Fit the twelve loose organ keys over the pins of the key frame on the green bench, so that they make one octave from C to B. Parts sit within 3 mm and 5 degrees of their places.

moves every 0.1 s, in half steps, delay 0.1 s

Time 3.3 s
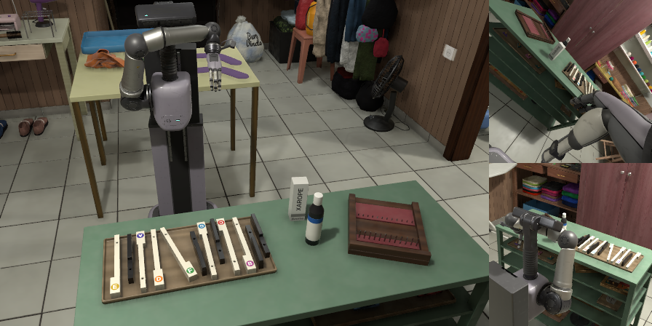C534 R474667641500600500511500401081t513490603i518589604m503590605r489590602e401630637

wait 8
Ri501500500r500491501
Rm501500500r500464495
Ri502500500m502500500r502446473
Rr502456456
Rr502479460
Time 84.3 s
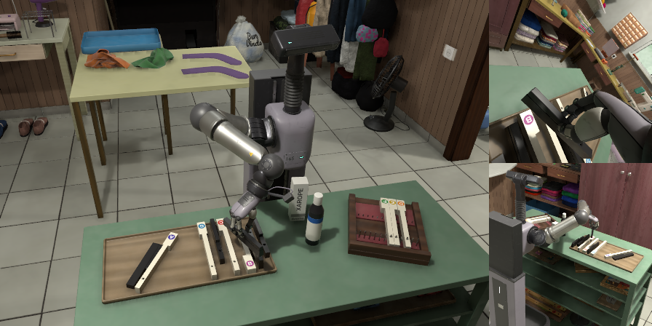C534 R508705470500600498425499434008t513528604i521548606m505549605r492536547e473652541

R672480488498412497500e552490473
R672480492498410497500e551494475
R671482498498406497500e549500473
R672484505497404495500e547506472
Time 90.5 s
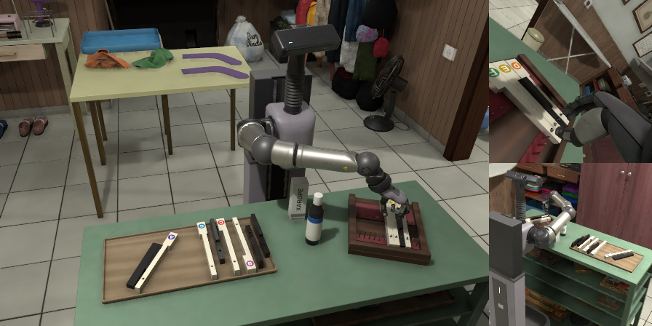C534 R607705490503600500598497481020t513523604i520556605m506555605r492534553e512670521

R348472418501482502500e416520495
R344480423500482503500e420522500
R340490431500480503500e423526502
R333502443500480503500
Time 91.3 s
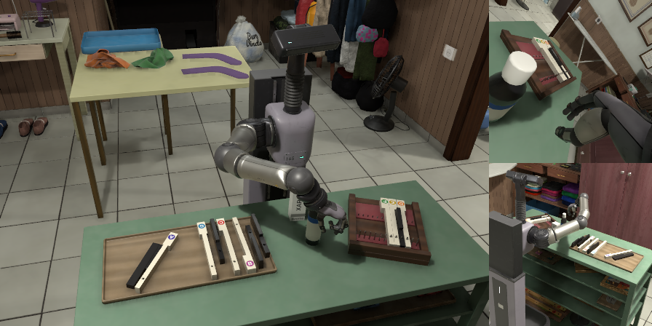C534 R555703470501600500600499503021t513523604i520556605m506556605r492533556e484677523

R330536526500480503500e396534546
R334538538500480503500e398532554
R336538544500482503500e401532564
R337538550500484503500
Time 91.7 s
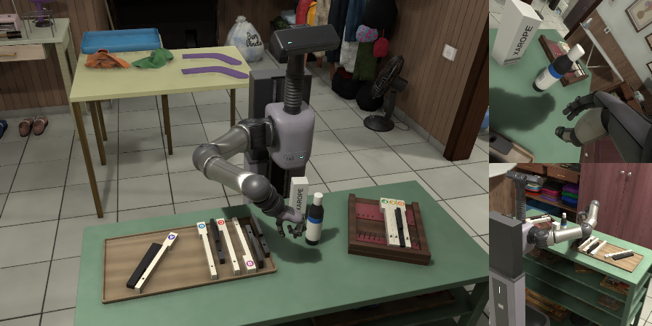C534 R527709473501600500599499514021t513523604i520556605m506556605r492533556e467683531

R341536552501484502500
R355532550501486502500
R374532546501490502500
R406528536
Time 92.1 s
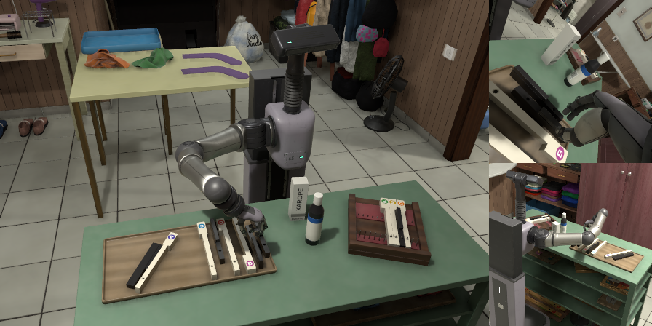C534 R502715481500600500598500522021t513523604i520556605m506556605r492533556e454686542

R437522525500496500500
R466514514
hold
hold
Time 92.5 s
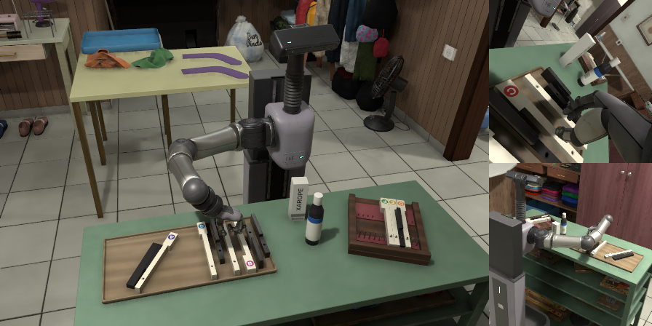C534 R491719485500600499597500524021t513523604i520556605m506556605r492533556e451687546

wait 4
R503498500
hold
R503498500
hold
hold
R505514497501500502500
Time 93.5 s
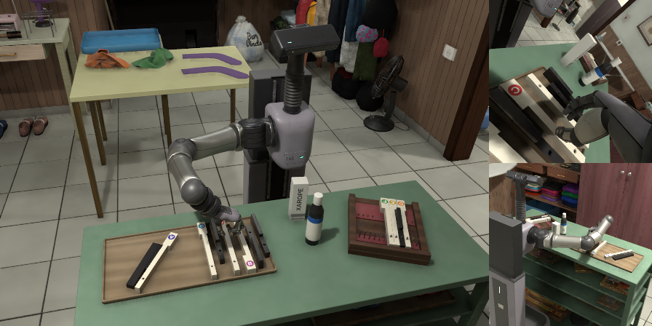C534 R491719484500600500597500524021t513523604i520556605m506556605r492533556e451687546

R507532493
R507546493
R504550495
R502544499
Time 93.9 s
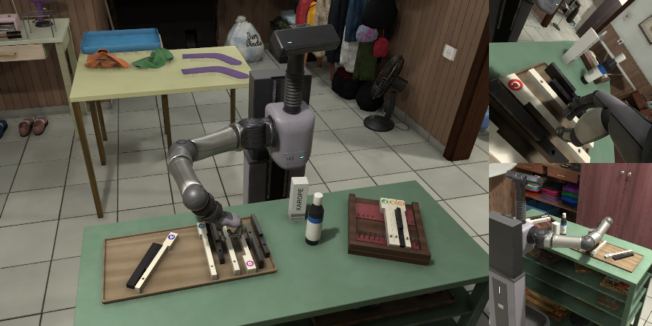C534 R491725483500600500597500524021t513523604i520556605m506556605r492533556e451689545

R500534500
R501520502
hold
hold
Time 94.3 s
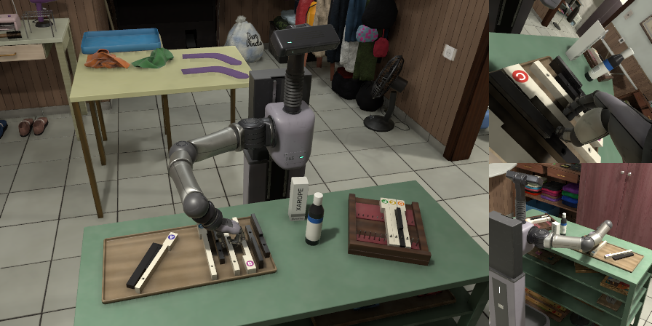C534 R491729483500600500597500524021t513523604i520556605m506556605r492533556e451690545

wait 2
Rt500505500i500496500m500495500
hold
Rt500505500i500496500m500495500
Rt500505500i500496500m500495500
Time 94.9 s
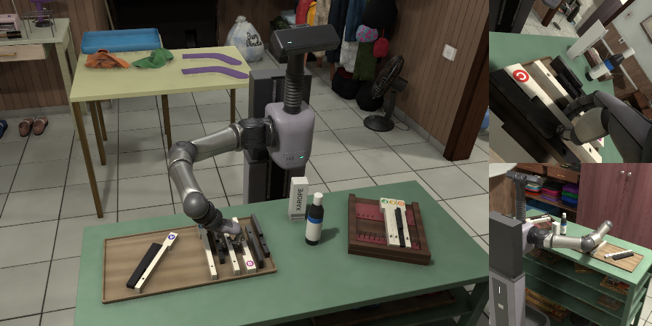C534 R491730483500600500597500524014t513526605i520553605m506552605r492533556e451690545

Rt500499500i500496500m499500500
Ri500497500
Rt501508498i500498499m500496498r500500499
Rt501515495i499497498m500493497r500500498
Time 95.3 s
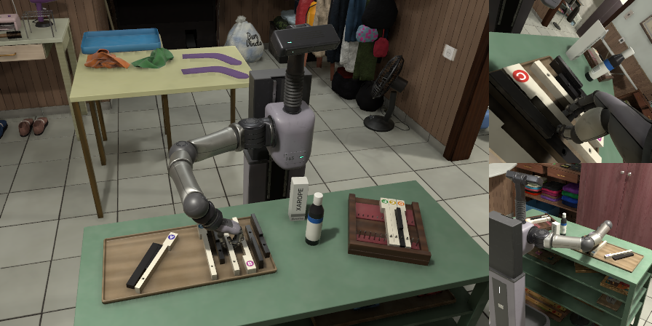C534 R491729483500600500597500524013t512525605i520550606m505551606r492533556e451690545

Rt502519494i499495498m500492497r500500497
Ri499494498
R503492500t501516495i499493498m499492497r500500498
R503482500t501515495m499491496r500500498
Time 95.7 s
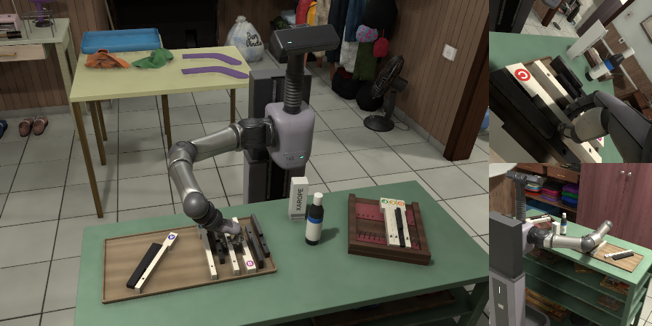C534 R491729483500600500597500524010t513529604i520551605m505551605r492534553e451690545

R503462500r500500498
R501440502
R501428502r500500498
R501428502e508488490
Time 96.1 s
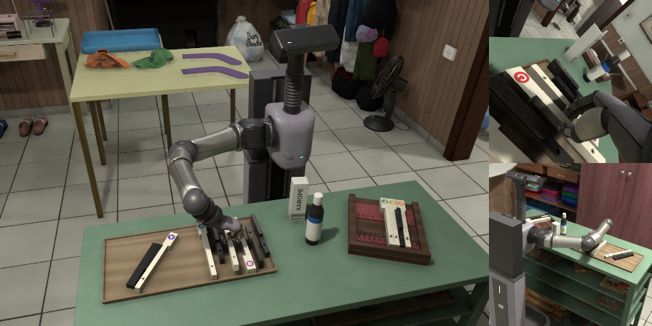C534 R491723483500600500597500524010t513528604i520551605m505550605r492534551e452688545

R503442500
R504464502501498502500r500501498
hold
R501492502
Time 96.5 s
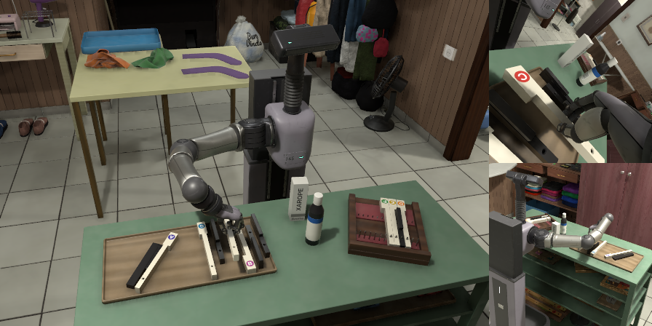C534 R492715483499600500597500525010t513528604i520551605m505550605r492534549e453686544

hold
R501498502r500501499
R504496502
R509486503
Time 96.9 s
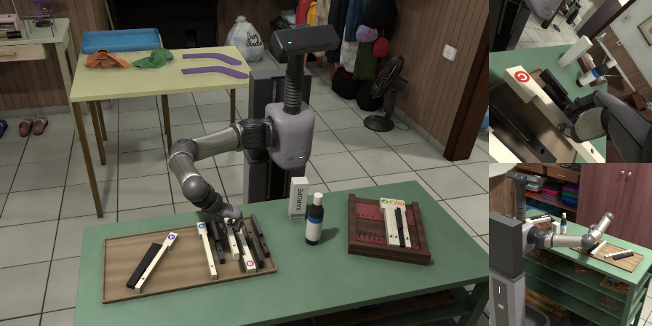C534 R492715483499600500597501525010t513528604i520551605m505550605r492535547e453686544

R521470505500502500500
R544446511
R569424515500504500500
R595406521500506500500
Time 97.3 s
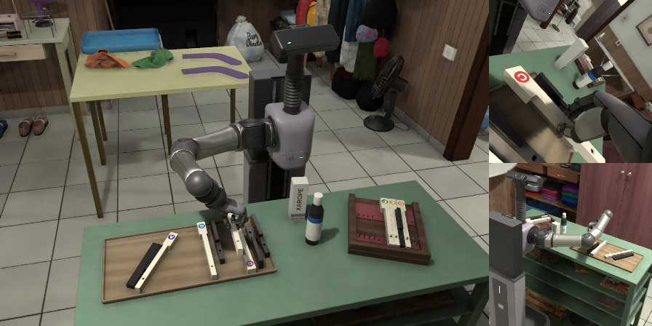C534 R497708484499600501597501524010t513528604i520551605m505550605r492535547e454684543

R615396525500508500500
R629392527502510499500e540462467
R638394530502512499500
R645402530502514499500
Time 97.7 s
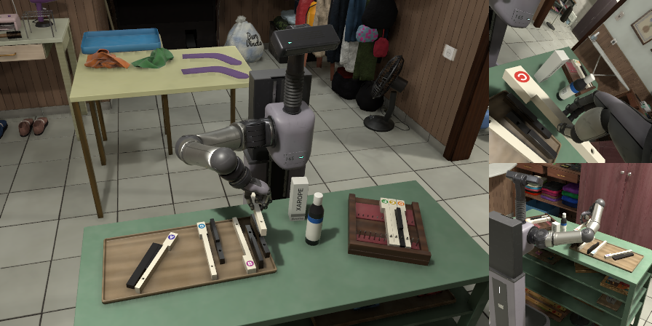C534 R516691488499600501598501519010t513528604i520551605m505550605r492535547e460678538

R651410531502516499500
R658424531502516499500
R664438529500516497500e581452463
R670462528500518497500e586462462
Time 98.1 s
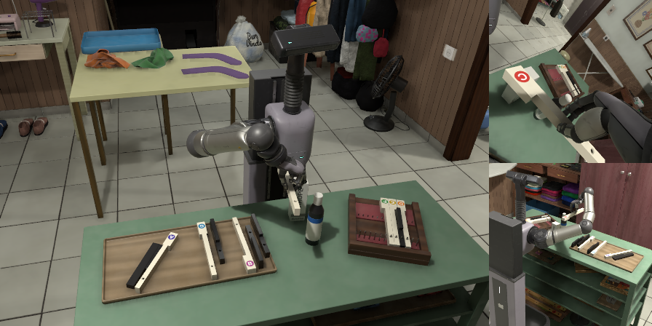C534 R541678493500600502599500510010t513528604i520551605m505550605r492535547e471669532

R672484526500518497500
R674510525502518499500
R672530524500516497500t500515495i499492497r499501500
R667550520500516497500e598492473
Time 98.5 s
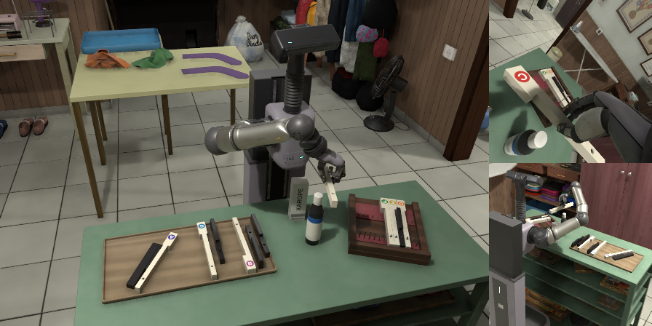C534 R569678497500600503600500500010t513528604i520551605m505550605r492536547e487664526

R665564517500516497500e602502475
R661574514500514497500e609508478
R658580514500514497500e612512483
R656586513500514497500e617518489
